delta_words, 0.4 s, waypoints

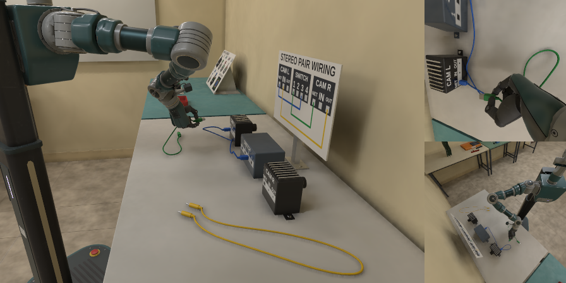R -68 369 1152, 50 35 79, 8 89 -44, 0, tips 28 40 105, 21 60 126, 5 40 64, -10 38 59, -21 38 54. Base. Camera 463, 0 37 93, 100 0 0

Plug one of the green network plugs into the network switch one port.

R right 0t500503499i500496499m500500500r499500501l501500501 B570598501
